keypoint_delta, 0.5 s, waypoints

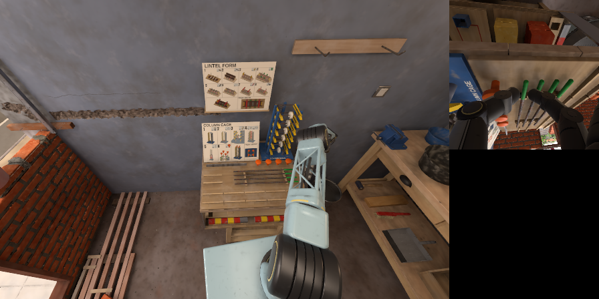R 512 1004 772, -50 85 -17, 10 -13 -99, 13, tips 0 -19 175, 30 125 157, 0 17 178, -30 125 157. Base. Camera 1078, 0 74 67, 100 0 0

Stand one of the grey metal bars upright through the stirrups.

R477532491503502502504500494t500500500i500500500m500500500r500500500 B500500500
